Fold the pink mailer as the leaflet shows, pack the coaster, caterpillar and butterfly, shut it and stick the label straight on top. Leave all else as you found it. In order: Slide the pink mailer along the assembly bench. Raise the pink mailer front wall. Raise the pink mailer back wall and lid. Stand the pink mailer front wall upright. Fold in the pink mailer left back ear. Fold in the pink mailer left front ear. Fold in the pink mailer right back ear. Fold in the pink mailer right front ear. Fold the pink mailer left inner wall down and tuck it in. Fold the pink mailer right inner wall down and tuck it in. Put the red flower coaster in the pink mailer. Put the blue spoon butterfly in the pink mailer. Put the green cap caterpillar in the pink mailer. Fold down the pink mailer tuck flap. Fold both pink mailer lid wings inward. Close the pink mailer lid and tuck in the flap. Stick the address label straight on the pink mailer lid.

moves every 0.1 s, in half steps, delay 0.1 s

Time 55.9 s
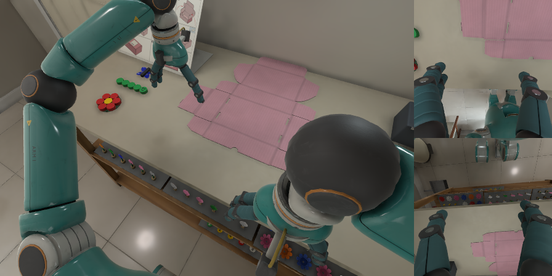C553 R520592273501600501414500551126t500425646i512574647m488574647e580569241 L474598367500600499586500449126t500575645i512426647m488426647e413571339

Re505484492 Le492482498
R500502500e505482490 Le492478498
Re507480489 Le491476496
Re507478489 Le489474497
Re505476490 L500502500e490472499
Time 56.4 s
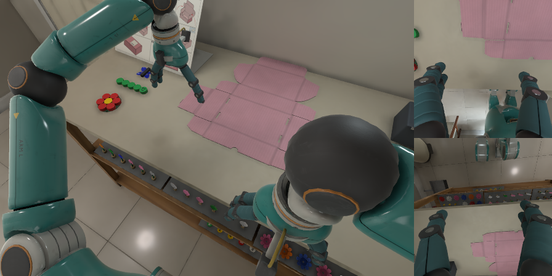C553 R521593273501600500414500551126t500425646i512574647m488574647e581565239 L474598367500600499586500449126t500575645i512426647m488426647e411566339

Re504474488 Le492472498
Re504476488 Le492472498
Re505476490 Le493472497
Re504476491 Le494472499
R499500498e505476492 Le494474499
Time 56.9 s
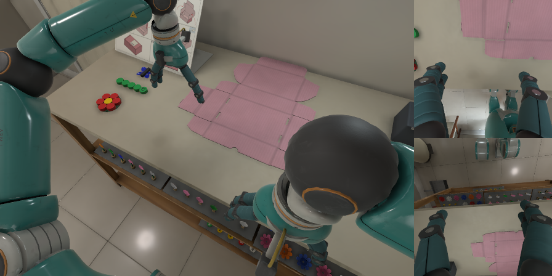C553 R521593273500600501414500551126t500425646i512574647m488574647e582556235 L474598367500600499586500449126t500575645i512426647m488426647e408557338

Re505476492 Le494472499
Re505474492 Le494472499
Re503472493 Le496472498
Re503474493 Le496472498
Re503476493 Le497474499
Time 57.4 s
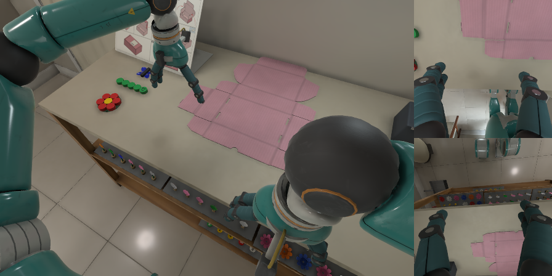C553 R520593273500600501414500551126t500425646i512574647m488574647e583551234 L474598367500600499586500449126t500575645i512426647m488426647e407551337

Re503476493 Le497474499
Re502476496 Le499474498
Re502478496 Le500474500
Re502476496 L501500502e500474500
R501500497e502474496 Le500472500
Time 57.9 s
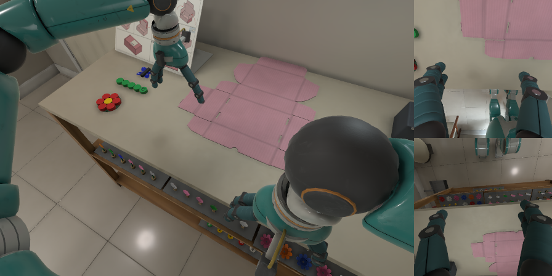C553 R520593273500600501414500551126t500425646i512574647m488574647e584544232 L474598367500600499586500449126t500575645i512426647m488426647e406544337

Re501472497 Le499468498
Re501470497 Le501468497
Re499474498 Le502472499
R500498500e499480498 L499500498e502478499
Re499484498 Le502482499
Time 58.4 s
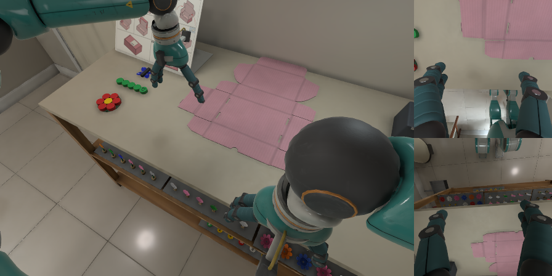C553 R520593273500600501414500551126t500425646i512574647m488574647e584536231 L474598367500600499586500449126t500575645i512426647m488426647e407535337

Re499486498 L500498500e502486499
Le502488499
R500498500 L500496500
Re499490498 Le501490497
hold
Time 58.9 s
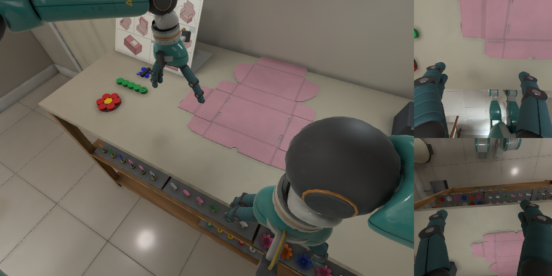C553 R521593273500600501414500551126t500425646i512574647m488574647e584534231 L474598367500600499586500449126t500575645i512426647m488426647e407532337

hold
hold
hold
hold
hold
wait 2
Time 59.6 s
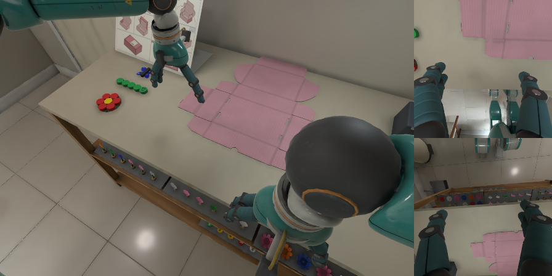C553 R521592273500600501414500551126t500425646i512574647m488574647e584533231 L474598367500600499586500449126t500575645i512426647m488426647e407531336

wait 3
B501502501
B503508502
B507517504
B510524506
B512528507
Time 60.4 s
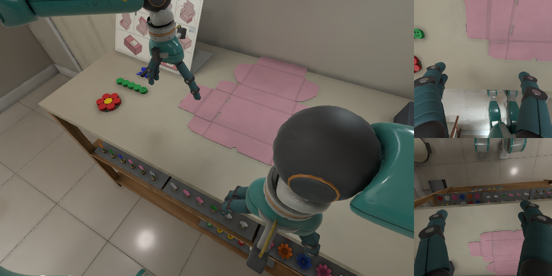C553 R517592277500600501414500551126t500425646i512574647m488574647e581533235 L470598371500600500586500450126t500575645i512426647m488426647e404531339

R498500501 B512529507
B511527506
B509521505
B505513504
hold
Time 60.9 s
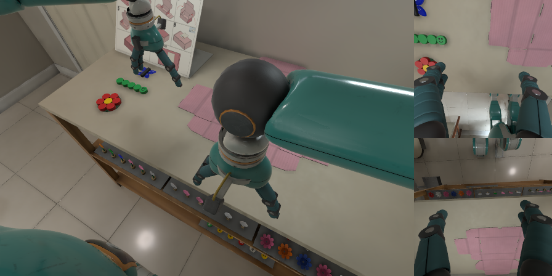C553 R506592292501600500413500549126t500425646i512574647m488574647e571533250 L457598384500600499587500452126t500575645i512426647m488426647e392531351

hold
hold
hold
hold
hold
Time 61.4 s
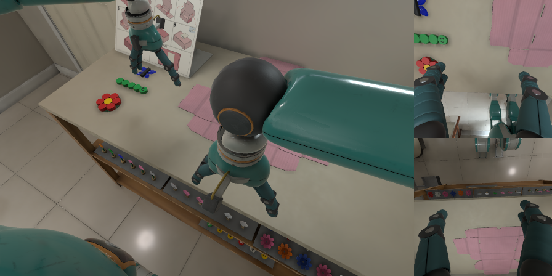C553 R506592292500600501412500548126t500425646i512574647m488574647e571533251 L457598384500600499588500452126t500575645i512426647m488426647e391531351

hold
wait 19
L502500499
L507502496498500497500
L517506489496502493500
L529510482493502488500
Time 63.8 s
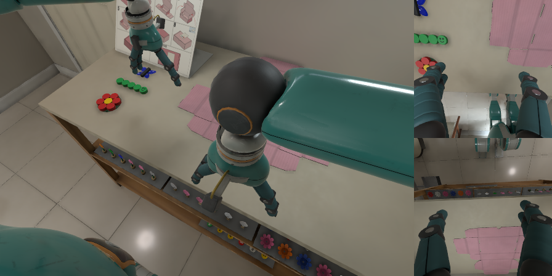C553 R506592292500600501412500548126t500425646i512574647m488574647e570533252 L457598384501600499588499452126t500575645i512426647m488426647e391531351

L544510475489502483500
L556510468486502478500e509508504
L563510461484500474500e509508504
L573508455481498469500e508514505
L583504449478498464500e509520506
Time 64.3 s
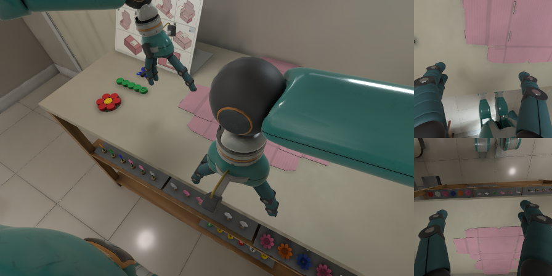C553 R506592292500600501412500548126t500425646i512574647m488574647e570533252 L470601376518598488585479452126t500575645i512426647m488426647e393534352

L591498446476496461500e511522507
L596488446472492459500e510530508
L597480445468488456500e510532508
L600472448464482454500e511534507
L600462457463476452500e511532507
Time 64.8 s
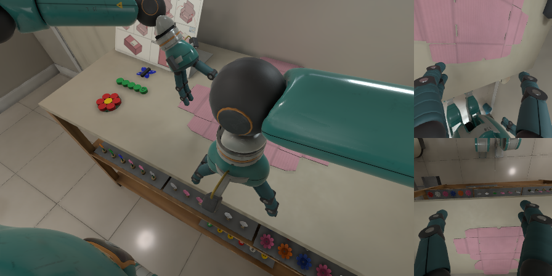C553 R506592292500600501412500548126t500425646i512574647m488574647e570533252 L496599361552580469572440467126t500575645i512426647m488426647e396541354

L595458467460472454500e511538507
L590452482457466456500e511546507
L582456499454460460500e513546506
L571462515451454467500e512546504
L558474533448448473500e509552504
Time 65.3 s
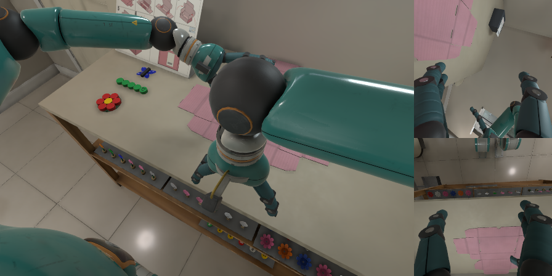C553 R506592292500600501413500548126t500425646i512574647m488574647e570533252 L522586354587538467544411514126t500575645i512426647m488426647e400551356

L547492549445444480500e508556502
L536510558439442488500e512558500
L525530560429442495500e515558498
L520542551420446500500e518554496
L517554539409452505500
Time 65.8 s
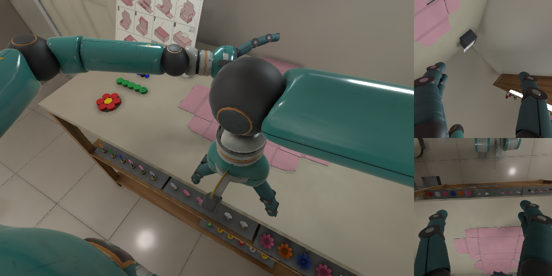C553 R506592292500600501412500548126t500425646i512574647m488574647e570533252 L535587369598516507504438579126t500575645i512426647m488426647e405568356

L518552522401458503500
L520548509394462500500e529542489
L520550495391466499500e530540488
L518554487393466502500e530534488
L514560484402468513500e535526488
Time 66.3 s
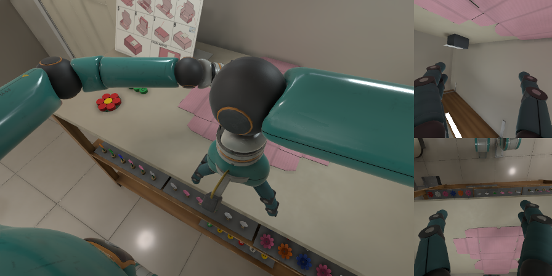C553 R506592292500600501413500548126t500425646i512574647m488574647e570533252 L540600373593531520473519594126t500575645i512426647m488426647e411576354

L504568491418468527500e539510490
L489572502443472540500
L472566512466482552500
L457548522483490555500
L446532524492494556500e537452496
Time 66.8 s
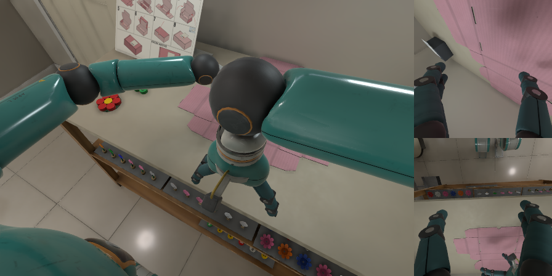C553 R506592292500600501412500548126t500425646i512574647m488574647e570533252 L538618372573567513438557554126t500575645i512426647m488426647e422577352

L444516523497498551500e533448496
L442502520496498547500e530450496
L441494515494498544500e526456493
L445484510494500539500e524460492
L449480505493500535500e524464492
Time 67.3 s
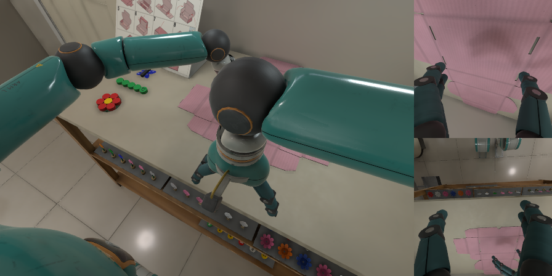C553 R506592292500600501413500548126t500425646i512574647m488574647e570533252 L522623377535593510417526549126t500575645i512426647m488426647e429565351

L454478502493500530500e521468492
L461474501492500526500e518470491
L466474498492500521500e515476493
L472476496493500519500e516478492
L477480498495500515500
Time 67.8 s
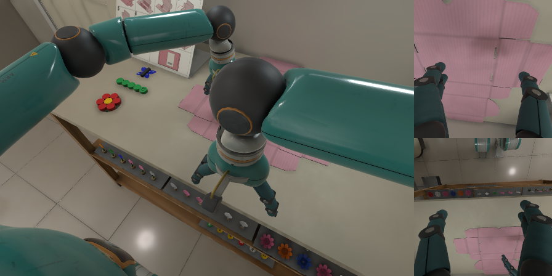C553 R506592292500600501412500548126t500425646i512574647m488574647e570533252 L509617378509599503413507548126t500575645i512426647m488426647e434556349

L485484498496500509500
L489490497497500507500
hold
hold
L500500500
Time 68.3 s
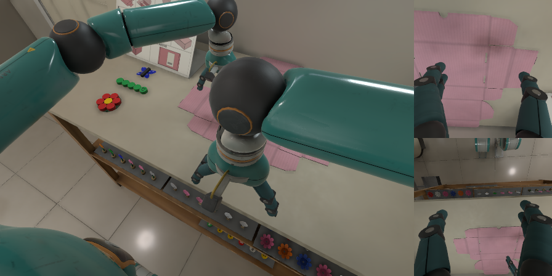C553 R506592292500600501412500548126t500425646i512574647m488574647e570533252 L505613377501600500412501548126t500575645i512426647m488426647e436553348

hold
hold
R530508540
R560516583
R573522599
R574520600e496524521
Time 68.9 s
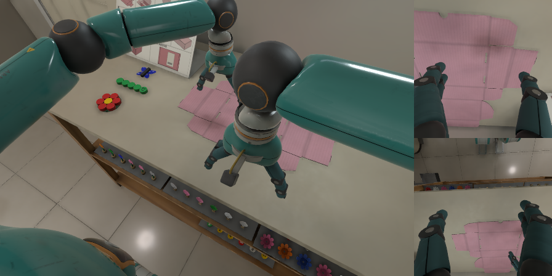C553 R514594303500600500413500549126t500425646i512574647m488574647e571536252 L505613377501600500412501548126t500575645i512426647m488426647e436553348

R571520600e492520526
R571518600e486520534
R573520599e482520539
R573522599500500500500e475522546
R571522600e467524553
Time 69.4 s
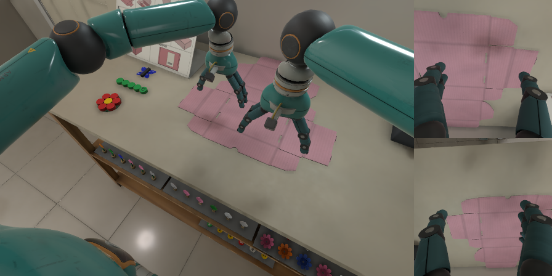C553 R534600330500600500413500549126t500425646i512574647m488574647e568542261 L505613377501600500412501548126t500575645i512426647m488426647e436554348

R567528597e459524558
R558550586
R543570570
R525552541
R508518516
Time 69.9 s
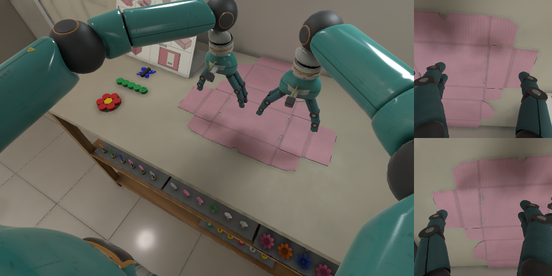C553 R549613352499600499413500549126t500425646i512574647m488574647e556552277 L505613377501600500412501548126t500575645i512426647m488426647e436553348

hold
hold
R499536498 L498536501
R497568499 L498570501498502501500
R498578501 L498580501
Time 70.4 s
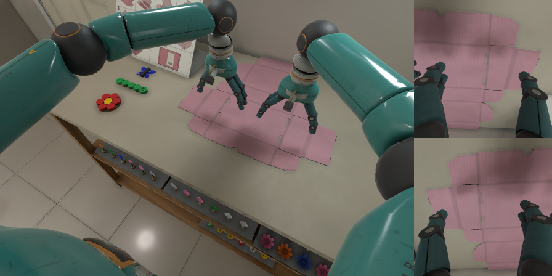C553 R549618352500600500413500549126t500425646i512574647m488574647e556554277 L505618377501600500412501548126t500575645i512426647m488426647e436555348

R498566501 L498566501
R497556499 L499554498
R500544500e498518501 L500544500
R500536500e498512501 L500538500e503514498
R500532500 L500532500
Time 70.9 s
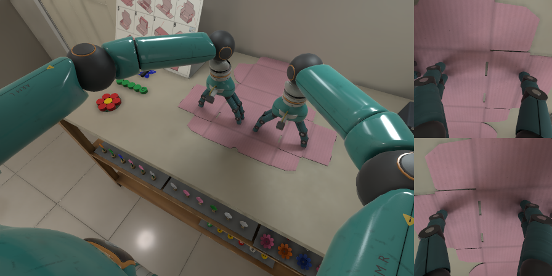C553 R548633353500600500413499549126t500424645i512574647m488574647e556563278 L504634377500600499413501549126t500576645i512426647m488426647e437565347

R499528498 L500518500
hold
L499518503
Rt500502501 Lt500498501
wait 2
R502520499t500503501 L501516502t500497501
R500514496 L499514498
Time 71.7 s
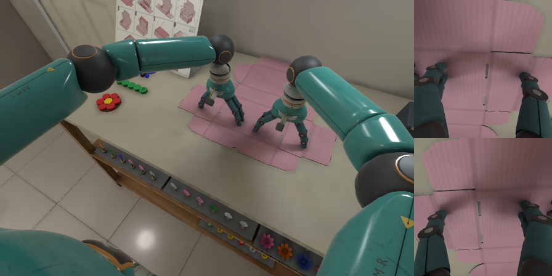C553 R548634353500600501413499549126t500424645i512574647m488574647e555563278 L504635377501600500413501549126t500576645i512426646m488426646e437565347

R488514477 L487512480
R474514457t500503501 L475512459
R468514444t500503502 L469512446t500497502
R467514443 L469512446i500501501
R468514444e528490466 L469514446
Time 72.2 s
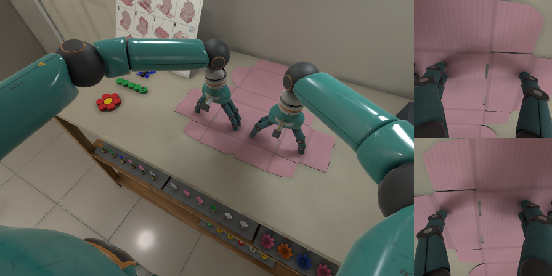C553 R544633346500600501413499549126t500424645i512574646m488574646e561562273 L501635370501600500413501549126t500576645i512426646m488426646e429564351

R468514444 L469514446498500501500
R467514443 L469514446t500496501m500501500e469494510
R469514442 L469514446i500501500e468494508
R469514442t500504501 L468514444e474498507
R467514443 L468514444m500501501e475500506
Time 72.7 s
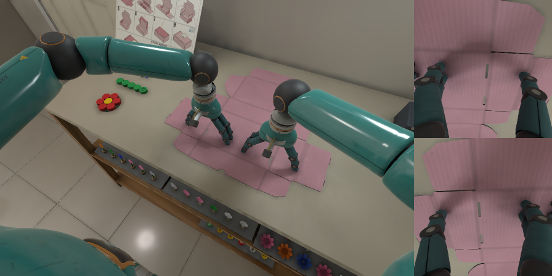C553 R537633332500600502413500549126t500424645i512574646m488574646e568559265 L493634357501600501413501549126t500576645i512426647m488426646e419561354

R468512444 L468514444t500496502
R468512444i500499501 L469514446
R467512443 L468514444
R467512443t500505502 L468514444t500495502
R467512443i500498501 L468514444
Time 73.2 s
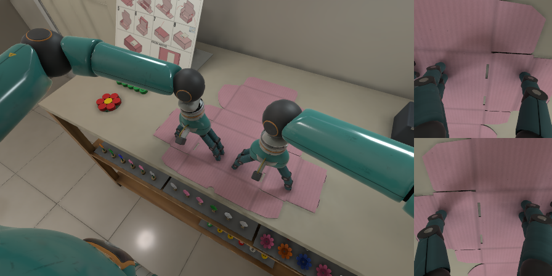C553 R529634319500600502413499549126t500424645i512575646m488575646e572557258 L485634343501600501413501549126t500576645i512426647m488426647e413560355

R469512446497502502500m500499501 L470514448497500502500
R481512465 L479514466t500494502
hold
Rt500506503i500497501 L497514495498500501500
hold
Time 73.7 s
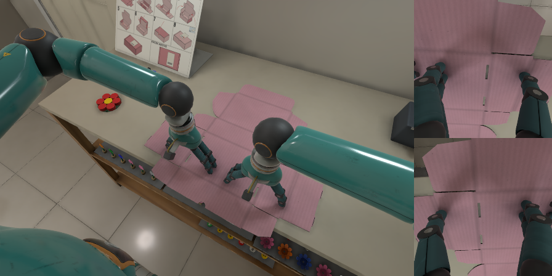C553 R524634309500600501413499549126t500424645i512575647m488575647e574557255 L480635334501600500413501549126t500576645i512426646m488426647e410560356

R497506495 L496510493t500492501i500505500m500505500
R499480498498496501500m500498500e500482500 L495492491t500486501i500513500m500512500e496488500
R501452506498492501500 L494470490
R508450528500476500500t500501500i500499500m500499500 L496456490500498500500t500502500i500512500m500511500
R512472546500460500500t500497498i500501499m500501499 L495456489499494498500i500512500m500511500
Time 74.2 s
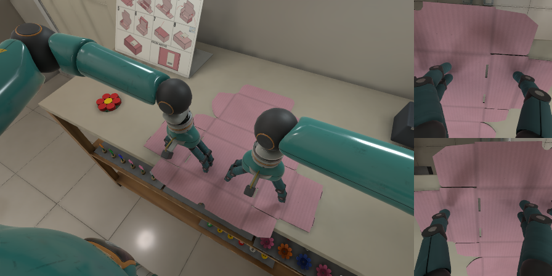C553 R524627310499600500411499545126t500429648i512573647m488572647e574554255 L479630333501600500413501549109t500563646i512438647m488437647e410558356

R515492559500448500500t500496498 L497464488501490497500i500512500m500511500
R518498564500444500500m500501500 L499472487502486496500i500512500m500511500
R519500566500442500500t500498499m500501500 L498482482501480494500t500501500i500512497m500511500
R517500565501442502500e477504535 L499490479502474492500i500512493m500511496
R517500565500440500500 L501498478501470490500i500513487m500511492
